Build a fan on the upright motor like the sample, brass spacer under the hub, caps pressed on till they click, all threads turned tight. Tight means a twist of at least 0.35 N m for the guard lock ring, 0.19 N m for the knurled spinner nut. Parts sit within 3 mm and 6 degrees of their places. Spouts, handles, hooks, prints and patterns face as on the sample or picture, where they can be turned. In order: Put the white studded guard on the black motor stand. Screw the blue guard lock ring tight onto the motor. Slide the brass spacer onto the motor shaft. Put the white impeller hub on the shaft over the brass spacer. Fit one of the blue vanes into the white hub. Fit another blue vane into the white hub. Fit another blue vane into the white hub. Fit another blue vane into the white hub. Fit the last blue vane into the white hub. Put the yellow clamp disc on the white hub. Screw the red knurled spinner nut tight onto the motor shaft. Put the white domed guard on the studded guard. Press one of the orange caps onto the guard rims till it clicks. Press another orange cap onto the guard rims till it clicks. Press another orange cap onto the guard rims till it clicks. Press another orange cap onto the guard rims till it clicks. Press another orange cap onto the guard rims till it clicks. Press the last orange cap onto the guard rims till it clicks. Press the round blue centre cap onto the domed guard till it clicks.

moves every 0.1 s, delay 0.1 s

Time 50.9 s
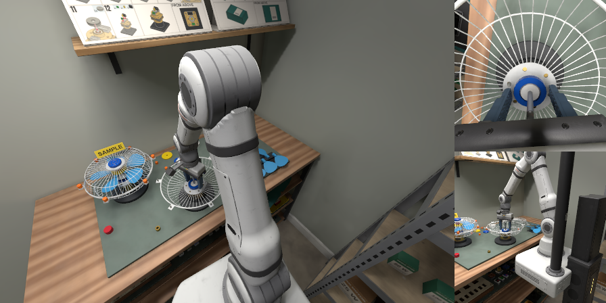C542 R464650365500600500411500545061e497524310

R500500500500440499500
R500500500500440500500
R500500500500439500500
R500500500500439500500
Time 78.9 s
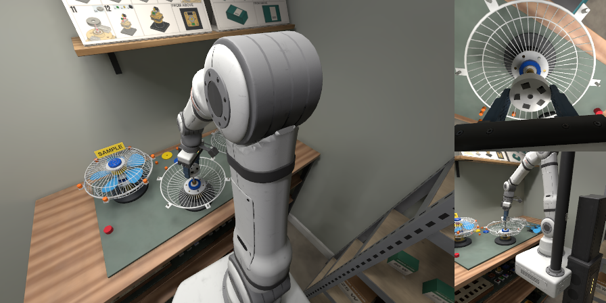C542 R464630365487599505465501406062e507518294

hold
hold
R499504501
R498508501
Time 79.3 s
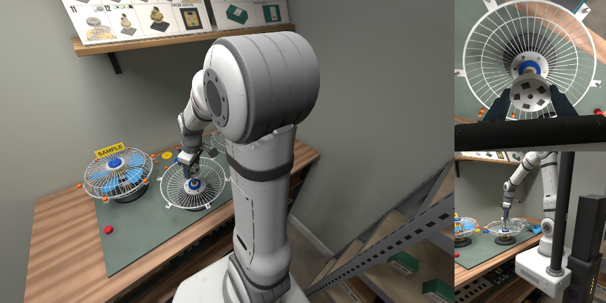C542 R464630365487599505465500406062e507518295

R499513500
R500515500
R500516500
R500516500
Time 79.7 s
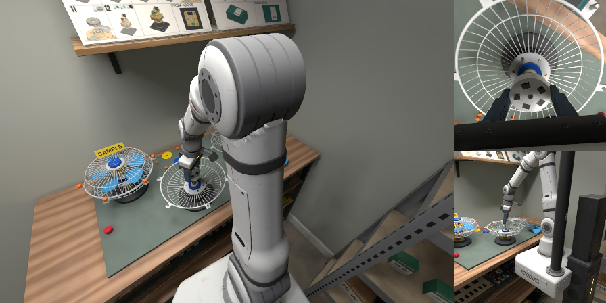C542 R464636365487599505465500406062e505519298

R500516500
R500516500
R500514500
R500511500
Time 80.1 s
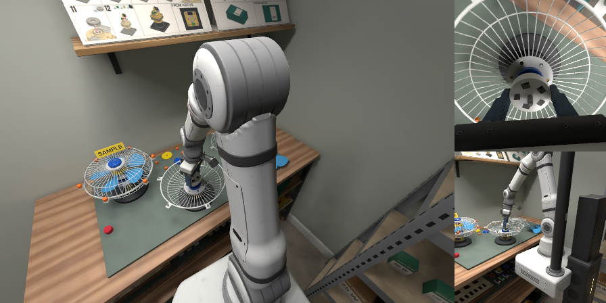C542 R464643365487599505465500406062e503520302

R500506500
hold
hold
R500500500500500500510
R500500500500500500509
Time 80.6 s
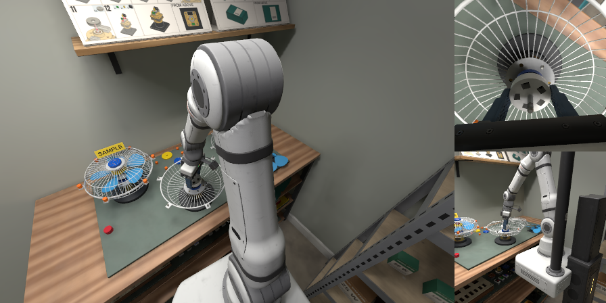C542 R464645365487599505465500406062e502521304

hold
hold
hold
hold
R500486499
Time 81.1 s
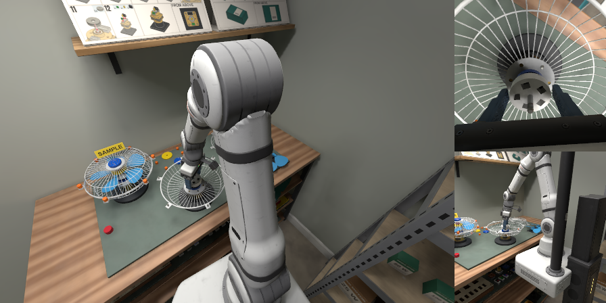C542 R464645365487599505465500406071e502521304

R501472500500501500460
R506462502500506500460
R512463507499514499464
R521476513499526499500
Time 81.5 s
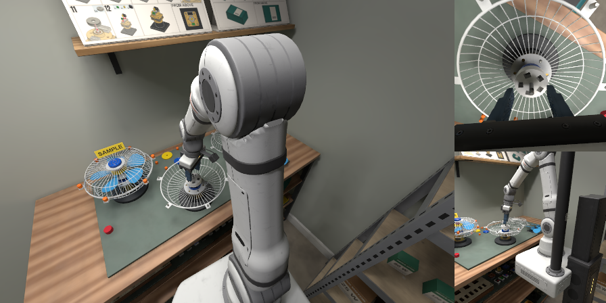C542 R465633366488599506459500409049e505519298

R528491517499536499500
R532499519498540498500
R533500520498541498500
R532500520498541499500
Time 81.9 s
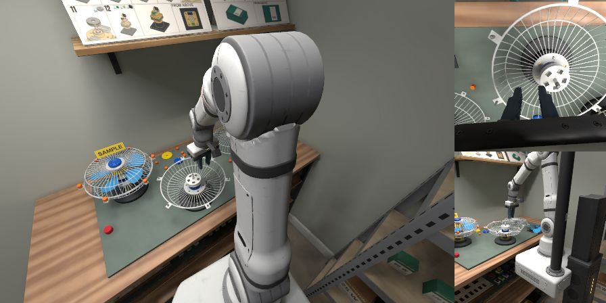C542 R477629373494599508419500441026e509518296

R532500519498541499500
R533500519498541499500
R533500520498542499500
R533500520498542500500
